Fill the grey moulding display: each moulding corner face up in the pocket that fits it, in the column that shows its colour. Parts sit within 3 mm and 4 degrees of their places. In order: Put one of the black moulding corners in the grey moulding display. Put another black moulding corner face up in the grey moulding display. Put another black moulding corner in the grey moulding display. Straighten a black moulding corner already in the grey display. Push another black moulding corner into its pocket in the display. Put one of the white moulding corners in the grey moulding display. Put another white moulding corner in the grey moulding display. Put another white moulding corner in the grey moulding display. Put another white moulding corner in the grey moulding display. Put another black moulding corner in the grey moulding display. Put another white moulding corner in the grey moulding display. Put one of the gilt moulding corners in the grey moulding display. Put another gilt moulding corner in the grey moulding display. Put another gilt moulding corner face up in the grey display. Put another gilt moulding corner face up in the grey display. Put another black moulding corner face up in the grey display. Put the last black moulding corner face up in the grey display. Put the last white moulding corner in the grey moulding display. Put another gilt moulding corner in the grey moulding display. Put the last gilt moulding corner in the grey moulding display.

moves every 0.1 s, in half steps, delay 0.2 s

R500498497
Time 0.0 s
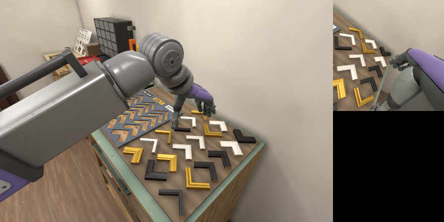C534 R517569347500600500579500562093t515490622i521603619m504605623r487605619l472601598e477527314

hold
Ri501500500r500493502l500498501
Ri502500500m501500500r500464501l501481507
Rm502500500r501442485l504457503
Rm502500500r503440464l509440482
Ri501500500r504463462l509453467
Rr503485473
Rr501497492l502495488
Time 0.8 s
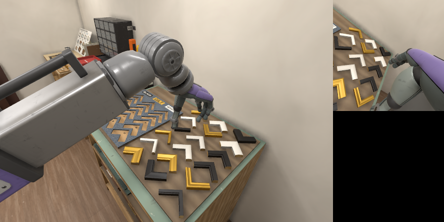C534 R517569347500600500579500562093t515490622i523603619m506605623r489546606l475557602e477527314

Rr500499497l502499498
R498492499r500499498l501499498
R498478499e500480500
R500462497r500500498l501500497e500464500
R500452497l501500498e500454500
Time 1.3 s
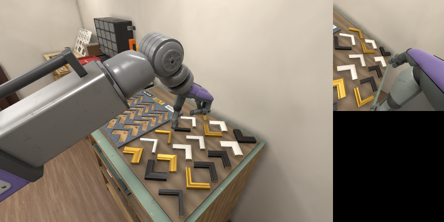C534 R517569347500600500579500562093t515490622i524603619m506605623r491531581l481533574e477527314

R500456497r500500499e500458500
R500464497r500500498e500464500
R500480497
Rr500500499
R498500499
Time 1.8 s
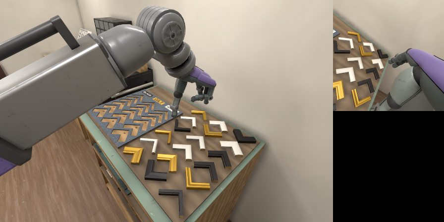C534 R517558347500600500579500562093t515490622i524603619m506605623r491531579l482532571e477517314

hold
hold
hold
B501504500
B503511500
B506520500
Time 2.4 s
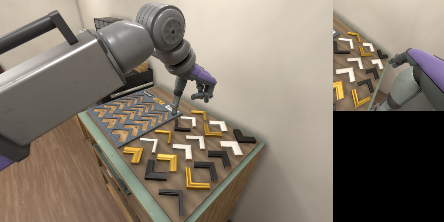C534 R517558347500600500579500562093t515490622i524603619m506605623r491531578l482532570e477516314

B509529500
B512537500
B514545500
B516551500
B518556500
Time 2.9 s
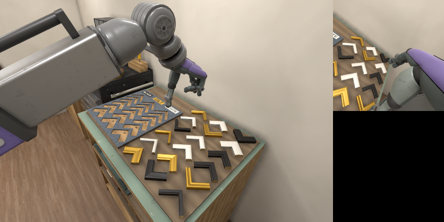C534 R512558359500600500579500562093t515490622i524603619m506605623r491531578l482532570e472516327

B519560500
B520564500
B520566500
B520565500
B520563500
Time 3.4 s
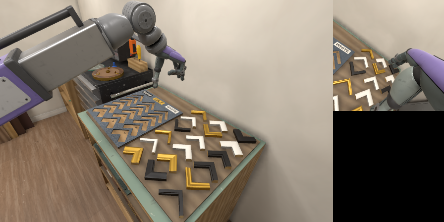C534 R500558390500600500579500562093t515490622i524603619m506605623r491531578l482532570e461516357

B520562500
B518557500
B516553500
B514547500
B513539499
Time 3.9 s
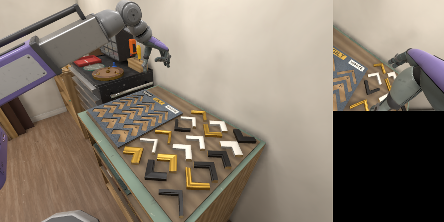C534 R488558424500600500579500562093t515490622i524603619m506605623r491531578l482532570e448516391

B511532499
B507523500
B504514501
hold
hold
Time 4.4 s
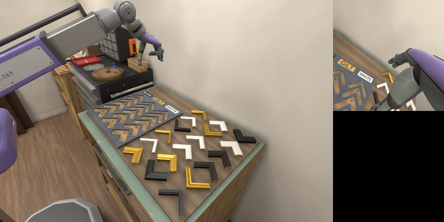C534 R480558443500600500579500562093t515490622i524603619m506605623r491531578l482532570e441516410

hold
hold
R501500496
R503508478500504500500t500504500i500497501m500496500
R508520457500506500500t500507500i500494502m500493500
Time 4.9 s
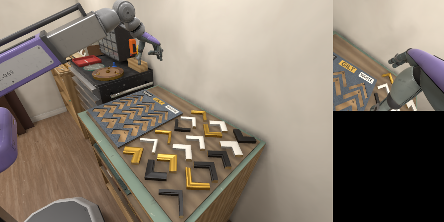C534 R480558444500600500579500562093t515490622i524603619m506605623r491531578l482532570e440516412

R516534431500510500500t500510500i500491503m500490500
R523546411500514500500t500511500i500492502m500489500
R527554395501518498500t500511500i500491502m500489500
R527558387500518497500t500511500i500491501m500489500
R529560386498518499500t500510500i500490501m500489500
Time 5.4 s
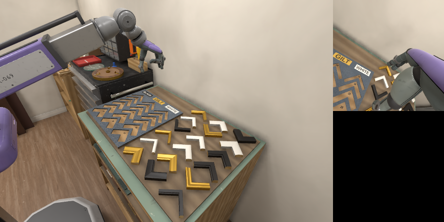C534 R483565431500600500583500556079t515501622i524594622m506594623r491531579l482532570e441523401

R529560386498518499500t500507500i500490500m500489500
R527558387498518499500t500505500i500489500m500489500
R529558386498518499500t500505500i500490500m500489500
R529558386500518500500t500506500i500490500
R529560386500518500500t500507500i500494500m500495500
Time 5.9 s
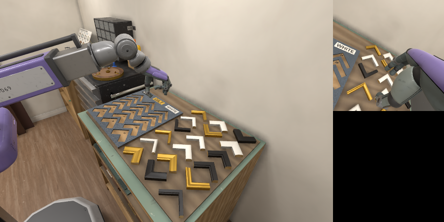C534 R491581401501600500591499541049t515514622i524579623m506577623r491531579l482532570e444537379

R527560387498518499500t500507500i500494500m500496500
R529558389498518499500t500508500
R529558389498520499500t500504500
R529558389498520499500t500501500
R527560387500518497500t500503500
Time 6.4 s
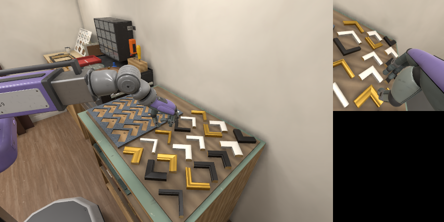C534 R499598370501600501597499525028t515524622i524567623m506567623r491531579l482532570e448550357

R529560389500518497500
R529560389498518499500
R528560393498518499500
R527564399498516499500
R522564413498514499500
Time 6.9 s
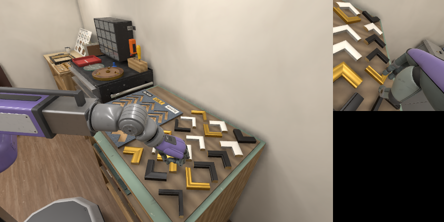C534 R507614340502600501600498508023t516528622i524566623m506567623r491531578l482532570e454564336

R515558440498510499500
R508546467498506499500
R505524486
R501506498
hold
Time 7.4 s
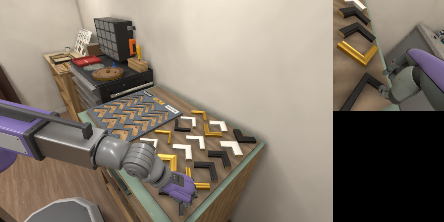C534 R513631320502600501600498497023t516529622i524566623m506567623r491531578l482532570e459578322

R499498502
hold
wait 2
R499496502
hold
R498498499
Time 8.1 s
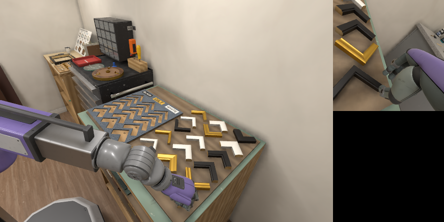C534 R513632319503600500600497497023t516529622i524566623m506567623r491531578l482532570e459579322

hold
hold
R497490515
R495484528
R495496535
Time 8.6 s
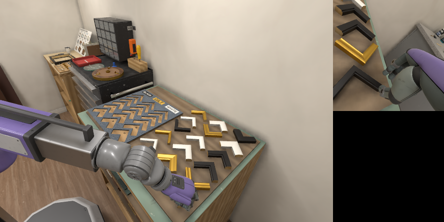C534 R513631320503600500600497497023t516529622i524566623m506567623r491531579l482532570e459578321

R495512535
R497512522
R497504508
hold
hold
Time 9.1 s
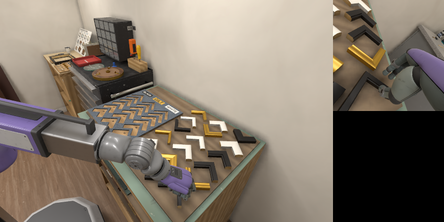C534 R512632327503600500600497497023t516529622i524566623m506567623r491531578l482532570e458579328

R500512500
R500524500
R500526500
R500522500
R499516502
R499510502
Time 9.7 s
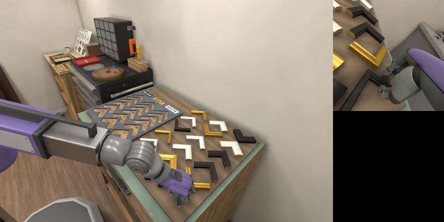C534 R512636327503600500600497497023t516529622i524566623m506567623r491531578l482532570e458582328

hold
R500500500
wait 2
Rt500508500i497494499m498494500
Rt501510500
Ri498494499m498493500
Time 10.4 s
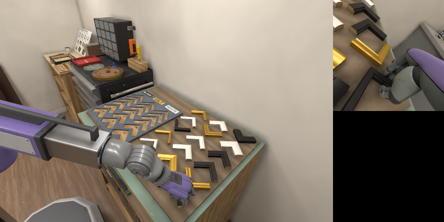C534 R512639327503600500600497497023t516529622i524566623m506567623r491531578l482532570e458585328

Ri500494499m500494500
Rt500507498i500494499m500493500
R498500499t501511496i500493498m500492499
Rt501514495i499490498m500491498
Rt501515494
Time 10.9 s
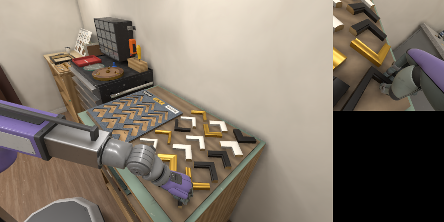C534 R512639327503600500600497497010t516535623i521560622m504560624r491531578l482532570e458584328

Rt501517494i499492498
Rt501519493i500490497
hold
hold
R499478502
R498458506
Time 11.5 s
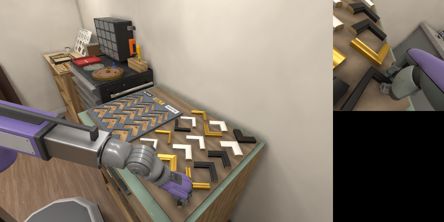C534 R512639327503600500600497497009t516535623i522559622m503559625r491531578l482532570e458585328

R488444535
R476444569
R467458596
R463478613
R461490619
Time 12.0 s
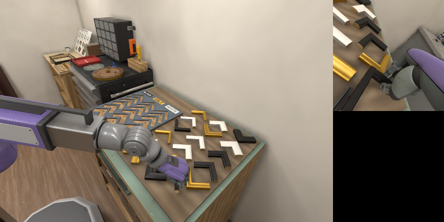C534 R509627337503600500600497497009t516535623i522559622m503559625r491531578l482532570e455576334

R460498621
R458500619
R460500621
R461498619502502501500
R461498619
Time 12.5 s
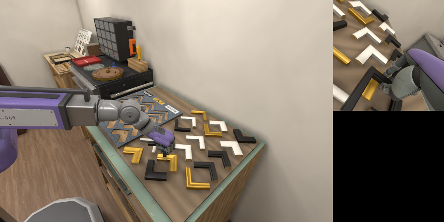C534 R498625370503600499600497497009t516535623i522559622m503559625r491531578l482532570e445573361

R461498619
R459498618
R460498621
R461500619
R461500619
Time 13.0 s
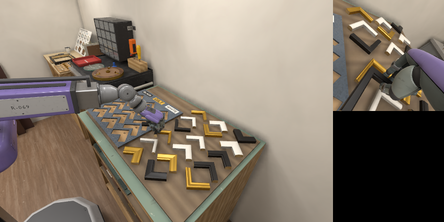C534 R487625402503600499600497496009t516535623i522559622m503559625r491531578l482532570e436573387

R461498619
R461498619
R461498619
R459498618
R459498618
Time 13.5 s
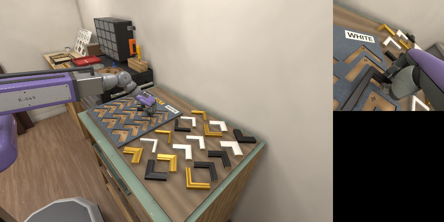C534 R476625435503600499600497496009t516535623i522559622m503559625r491531578l482532570e428573414

R460498616
R461498619
R461500619
R461500615
R462504610
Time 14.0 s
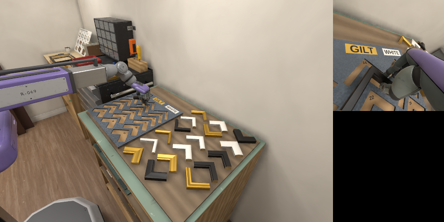C534 R465625468503600499600497496009t516535623i522559622m503559625r491531578l482532570e421573443

R467510599
R477518572
R485524543
R493516517
hold
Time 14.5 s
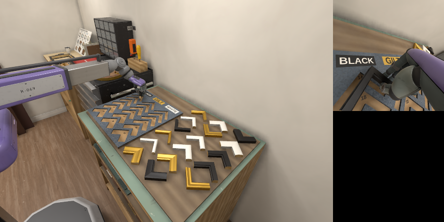C534 R457629493503600499600497496009t516535623i522559622m503559625r491531578l482532570e415576468

hold
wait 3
R501496496
hold
R501496496
hold
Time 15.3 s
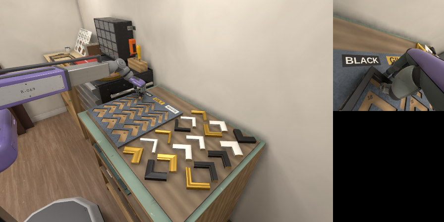C534 R456630494502600500600498496009t516535623i522559622m503559625r491531578l482532570e414578470

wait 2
R500508497497500498500
R500518497494500498500
R500520497496500499500
R500514497
R500510497
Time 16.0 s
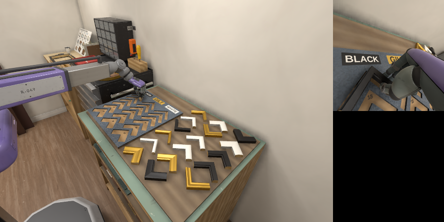C534 R456632494503600498600497496009t516535623i522559622m503559625r491531578l482532570e414580471

R500506497
R501502496
hold
hold
R501500498t498503499i499498500m501494498
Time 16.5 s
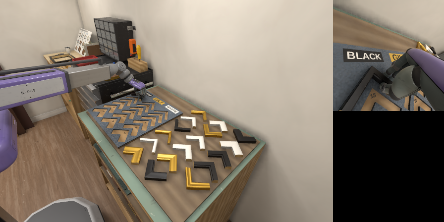C534 R456635494503600497600497496009t516535623i522559622m503559625r491531578l482532570e414582472

R501502498t499501500i500499500m500498500
Rt501500500i501500500m500501500
Rt501500500i501500500
Rt500499500i500501500
Ri499501500m499501500
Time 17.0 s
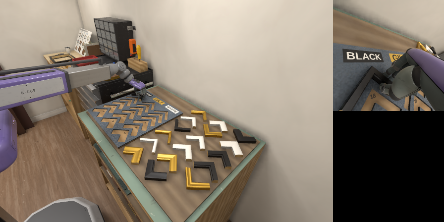C534 R457635494503600497600497496011t516534623i522560622m503559626r491531578l482532570e414582472

R500502497t500496500i499503500m499503500
Rt500493499i500510500m500507498
Ri501508500m501508497
Rt499494499i501503499m503505497
Ri501499500m503499499
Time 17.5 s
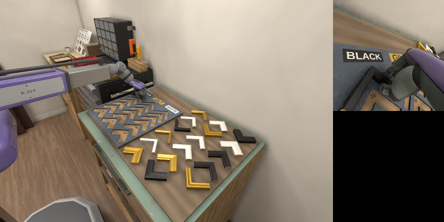C534 R456635494503600497600497496016t516533622i522565623m503563625r491531578l482532570e414582472

Ri501497500m502497500
Rt499498501
Ri500497500
Rt499499501
Rt499500501
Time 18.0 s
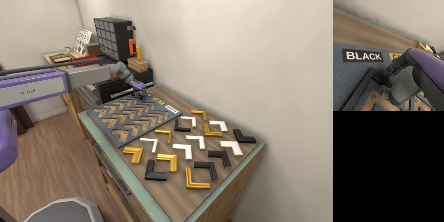C534 R456636494503600497600497496022t515529621i524566623m506565623r491531578l482532570e414583472

R500492497t499495501i500503500m500504500
R500474493
R510456482t500497500
R539452454500502500500t501500500
R567460425t501502500
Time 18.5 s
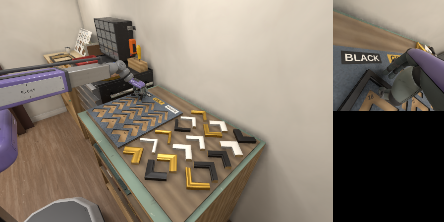C534 R457632493503600497600497496028t514525622i523568623m506568623r491531578l482532570e414581471

R582476406502502501500
R587488400503502500500
R588494398501504498500
R588498398501504498500
R588498398
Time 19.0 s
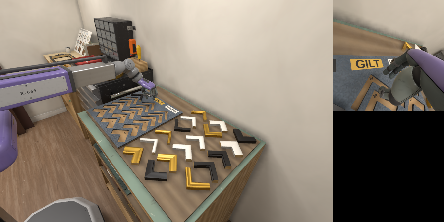C534 R476625472503600498600497494027t515527622i523568623m506569623r491531578l482532570e428574454

R587498397502502501500
R587498397502504501500
R586502401
R582508404501504498500
R571516416
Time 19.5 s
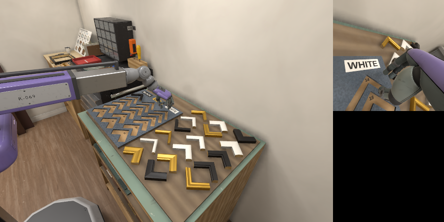C534 R500625445502600499600498492027t515527622i523568623m506569623r491531578l482532570e449573432

R546526444
R527530468
R510518485
hold
hold
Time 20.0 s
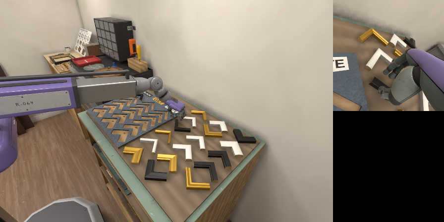C534 R514632429502600500600498490027t515527622i523568623m506569623r491531578l482532570e463578417

hold
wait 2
R497498500
hold
hold
R500510500502502501500
